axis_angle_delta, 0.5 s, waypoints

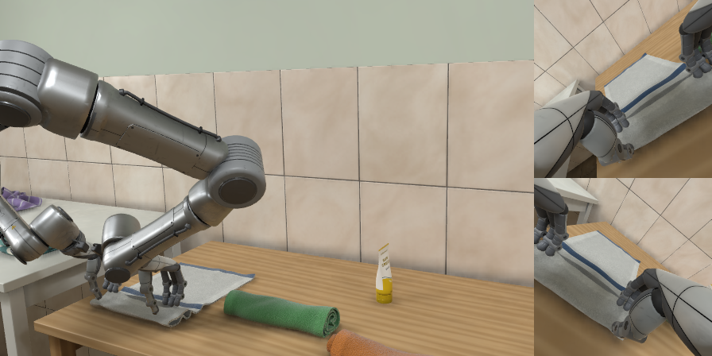R 496 -105 50, 5 0 -100, 100 -1 5, 28, tips 15 28 135, 25 73 136, 6 72 135, -11 73 132. L 500 83 49, 5 0 -100, -100 1 -5, 29, tips 15 -28 134, 25 -73 135, 7 -73 135, -12 -74 132. Base. Camera -472 -1025 592, 83 52 -19, 53 -85 -5

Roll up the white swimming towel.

right position: -1.1 -0.1 -1.1; rotation: -0.04 -0.96 -0.28 2.4; gripper: 2.6; thumb: 0.0 0.2 0.0; index: 0.0 -0.1 0.0; middle: 0.0 -0.1 0.0; ring: 0.0 0.0 0.0
left position: -0.8 0.0 -1.1; rotation: 0.05 -0.98 -0.19 2.5; gripper: 2.6; thumb: 0.0 -0.2 0.0; index: 0.0 0.2 0.0; middle: 0.0 0.1 0.0; ring: 0.0 0.2 0.0
base: 0.0 0.0 0.0
